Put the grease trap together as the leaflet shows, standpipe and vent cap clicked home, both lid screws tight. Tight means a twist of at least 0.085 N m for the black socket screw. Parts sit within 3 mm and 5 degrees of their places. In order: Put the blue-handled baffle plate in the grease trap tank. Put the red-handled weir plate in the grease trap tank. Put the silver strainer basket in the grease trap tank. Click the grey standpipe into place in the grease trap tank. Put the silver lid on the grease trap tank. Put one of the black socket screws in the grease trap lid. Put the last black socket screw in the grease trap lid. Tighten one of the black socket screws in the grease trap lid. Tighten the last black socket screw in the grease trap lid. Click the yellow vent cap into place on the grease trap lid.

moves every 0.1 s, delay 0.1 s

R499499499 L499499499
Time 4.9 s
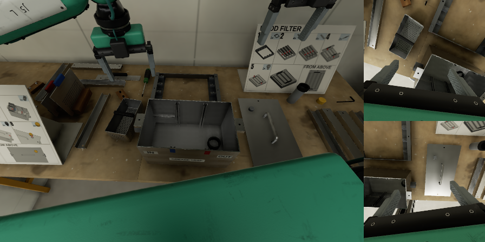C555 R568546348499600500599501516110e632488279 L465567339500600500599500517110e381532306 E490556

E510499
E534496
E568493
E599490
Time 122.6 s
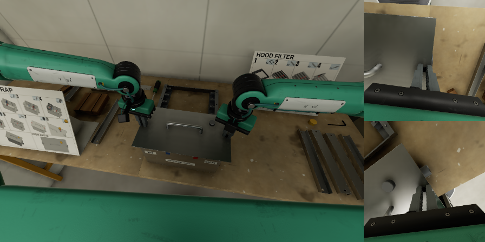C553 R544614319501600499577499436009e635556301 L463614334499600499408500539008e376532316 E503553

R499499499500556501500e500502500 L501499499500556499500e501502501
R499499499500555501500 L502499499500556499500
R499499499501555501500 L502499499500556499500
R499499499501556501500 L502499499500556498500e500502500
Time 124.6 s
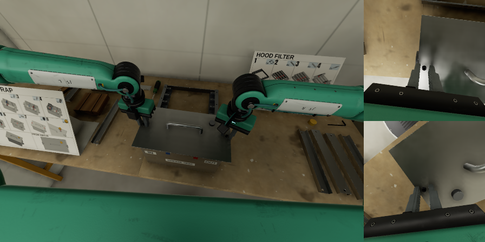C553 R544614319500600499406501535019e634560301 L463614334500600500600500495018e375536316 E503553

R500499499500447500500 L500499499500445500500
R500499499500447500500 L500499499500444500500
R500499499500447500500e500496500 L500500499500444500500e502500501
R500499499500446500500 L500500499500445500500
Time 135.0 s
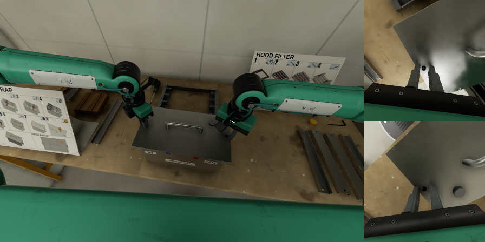C553 R544614319501600499421501561022e635561300 L463614334500600499570500429019e375536316 E503553

L500500499500479500500
L500499499500460501500e503498502
L499499499500452501500
L500499499501450500500
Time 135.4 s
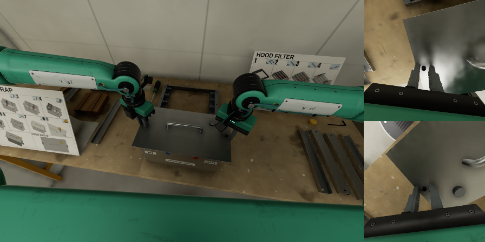C553 R544614319501600499421501561022e635561300 L463614334499600499592500461019e376536317 E503553

L500499499501450500500e500500500
L500499499500450500500
L500499499500450500500e503497501
L500499499500450500500
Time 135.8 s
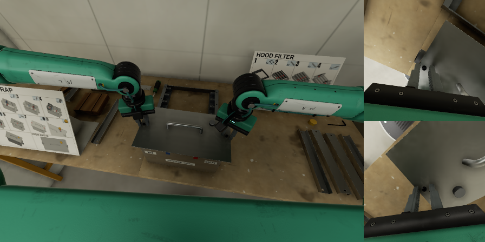C553 R544614319501600499421501561022e635561300 L463614334500600500597500525019e376536316 E503553

L500499499500450500500
L500500499500450500500e502499501
L500499499500450500500
L500499499500450500500
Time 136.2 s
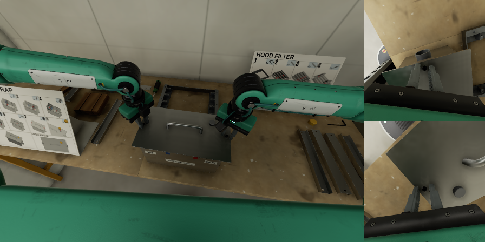C553 R544613319501600499421501561022e635561300 L463614334500600500546500589019e376535316 E503553

L500500499500450501500e500498501
L500499499500450501500
L500499499500450500500
L500499499500453500500e500499500
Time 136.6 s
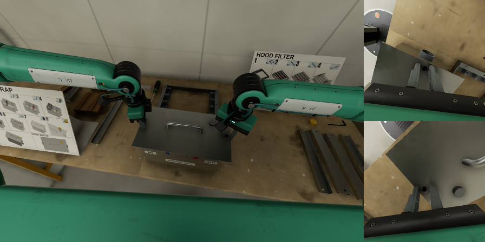C553 R544613319501600499421501561022e635561300 L463614334500600499482501598019e376534317 E503553

L500499498500471500500
L500499499501489500500
hold
hold
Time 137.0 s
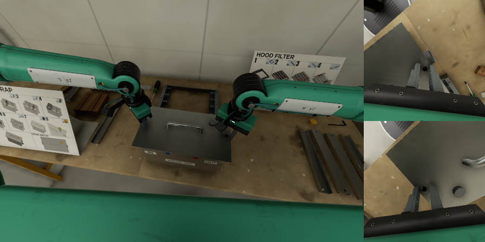C553 R544613319501600499421501561022e635561300 L463614334500600500440500580019e376534316 E503553

L500499499500501500481
hold
hold
L500499498
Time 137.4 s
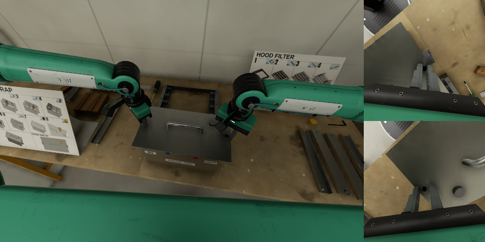C553 R544613319501600499421501561022e635561300 L463614334500600500441500580009e376534316 E503553

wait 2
L500499498500502500500
L500499498500511500500
L500499498500520500500
L500499498500524500500
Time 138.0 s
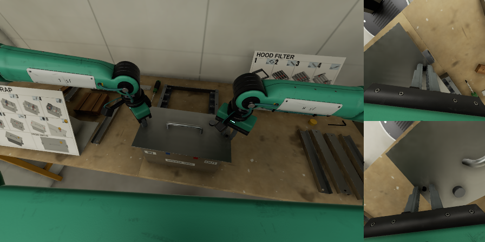C553 R544613319501600499421501561022e635561300 L463614334500600500446500584009e376534316 E503553

L501499498500524500500
L501499498500515500500
L501500498499506500500
hold
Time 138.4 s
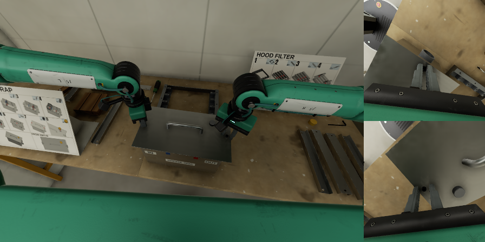C553 R544613319501600499421501561022e635561300 L463614334500600500475500597008e376535316 E503553

hold
L501499498500510500500e501498501
L501499498500521500500
L501500498500525500500
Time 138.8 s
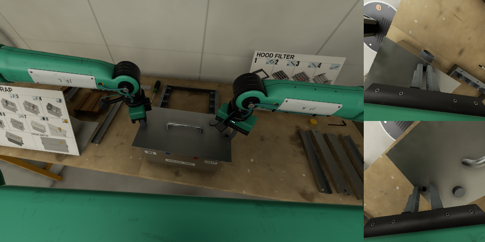C553 R544613319501600499421501561022e635561300 L463614334500600500481500598008e376534316 E503553

L500500498500524499500
L500500498500515499500
hold
L500499498499501501500
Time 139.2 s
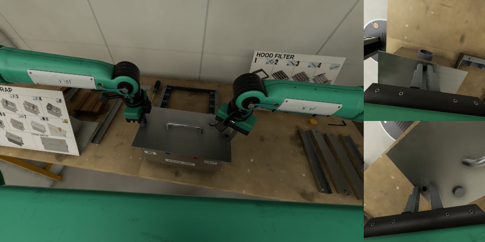C553 R544613319501600499421501561022e635561300 L463614334500600500513500599009e375535316 E503553

hold
L500499498500500500500
hold
hold
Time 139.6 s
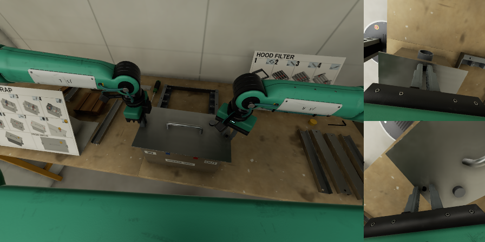C553 R544614319501600499421501561022e635561300 L463614334500600500513500599009e376535316 E503553

L500499498500508500500
L500499498500515500500e502498501
L500499498500518500500
L500499498499518500500
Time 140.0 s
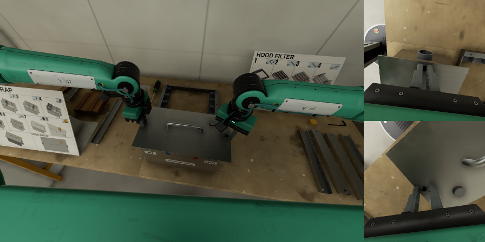C553 R544613319501600499421501561022e635561300 L463614334500600500524500597009e376535316 E503553

L500500498499511500500
L500500498500504500500
hold
hold
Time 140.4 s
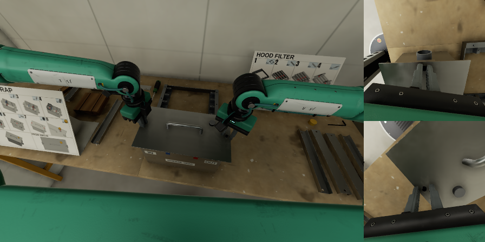C553 R544614319501600499421501561022e635561300 L463614334500600500540500592009e376535316 E503553

L500500498500509500500
L500499498500517500500
L500499498500520500500
L500499498499519500500
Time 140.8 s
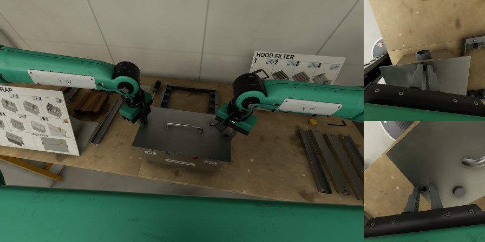C553 R544614319501600499421501561022e634561300 L463614334500600500554500584009e375535316 E503553

L500499498499513500500
L500499498500505500500e502497501
hold
hold
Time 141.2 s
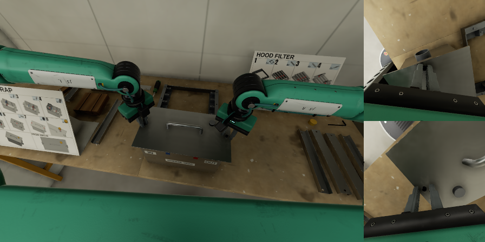C553 R544614319501600499421501561022e635561300 L463614334500600500567500575008e376535316 E503553

L500499498500510500500
L500499498500521500500
L499499499500525500500
L499500499500524500500
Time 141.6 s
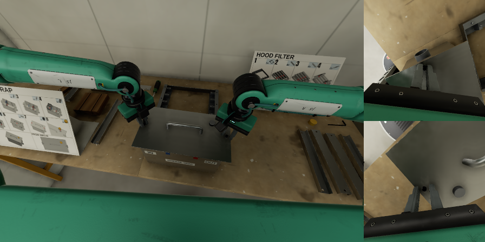C553 R544614319501600499421501561022e634561300 L463614334500600500577500564008e376535316 E503553

L500500499500515500500
hold
L500499499500501500500
hold
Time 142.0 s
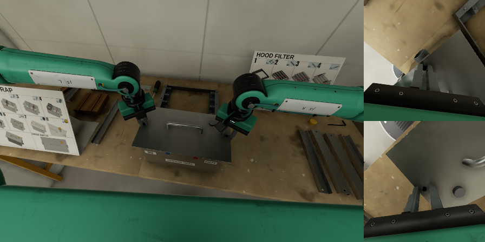C553 R544614319501600499421501561022e635561300 L463614334500600500589500545009e375536316 E503553

hold
L500499499500500500514
L500499499500500500513
hold
hold
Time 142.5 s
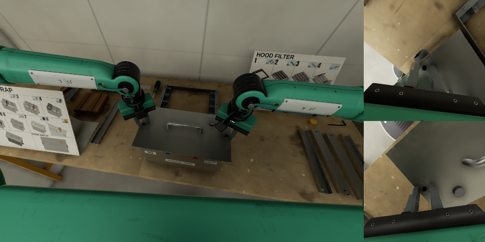C553 R544614319501600499421501561022e635561300 L463614334500600499589500545021e375536316 E503553

hold
hold
L500500499500500500478
L499500499
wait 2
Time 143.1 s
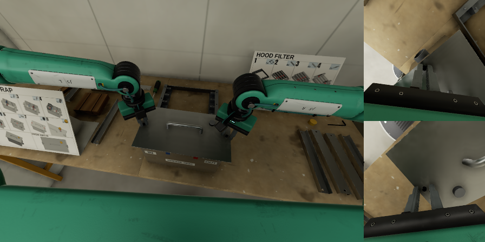C553 R544614319501600499421501561022e634561300 L463614334500600499589500545009e375536316 E503553

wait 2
L499500499500506500500
L499500499500516500500e502498501
L499500499500523500500
L500500499500526501500
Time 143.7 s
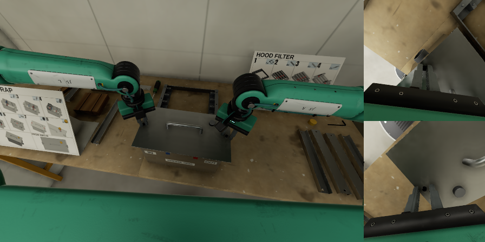C553 R544614319501600499421501561022e634561300 L463614334500600499594500535009e375536316 E503553

L500500499500521501500
L500499499500510500500
hold
hold
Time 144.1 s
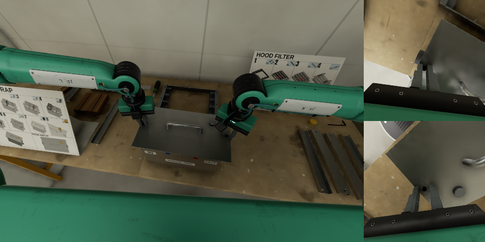C553 R544614319501600499421501561022e634561300 L463614334500600499600501508009e376536316 E503553

L500499499501511500500
L500499499501521500500
L500499499500525500500e502499501
L500499499500524500500
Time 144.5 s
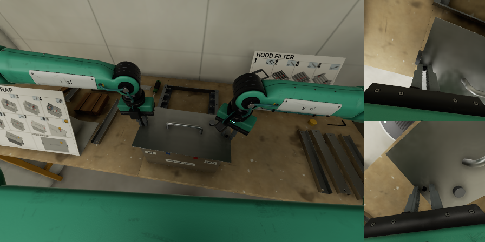C553 R544614319501600499421501561022e635561300 L463614334500600500600500492009e375536316 E503553

L500499499500515500500
hold
L500499499500501500500
hold
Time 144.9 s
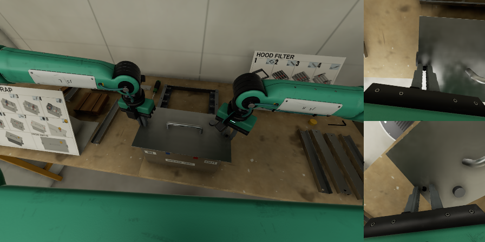C553 R544613319501600499421501561022e635561300 L463614334500600500595500470008e376536316 E503553

hold
L500499499500500500515
L500499499500500500514
hold
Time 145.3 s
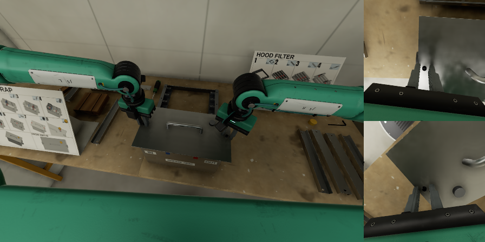C553 R544613319501600499421501561022e635561300 L463614334500600499595500470023e376536316 E503553

hold
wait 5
R500486499 L500489498
R504475500501500500505 L500479498
R523478507 L500477499
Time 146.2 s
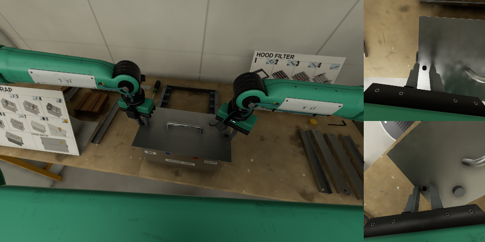C553 R544611319501600499421501561022e634560300 L463612334500600499595500470022e375535316 E503553

R545490514500500500505 L500482498
R558502518 L501490499
R562510520500500500503
R562515520e528500455
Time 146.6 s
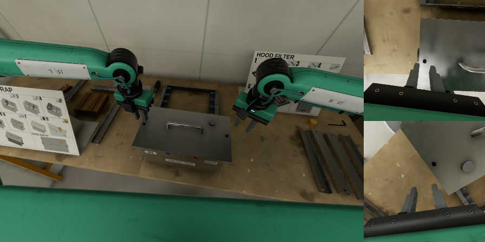C553 R561606325500600499421500561032e645557288 L463605334500600500595500470022e375532315 E503553

R562516520501500500503e521500459 L499499499
R561516520e517499464
R561516520500500499503
R561517520500500499500
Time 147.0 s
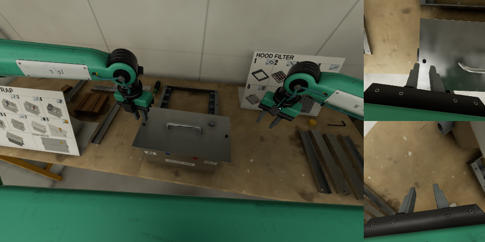C553 R588614333499600500421500561038e655558269 L463605334500600499595500470022e374532315 E503553

R561517521501500500503
R562517520
R561516520501500499503
R560516521
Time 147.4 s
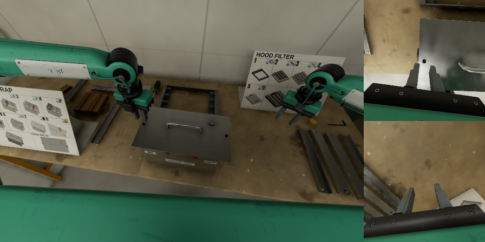C553 R615621341499600500421499561044e658558259 L463605334500600499595500470022e374532315 E503553

R560516521500500499503
R560517521e497502509
R560516521501500500503
R560515521
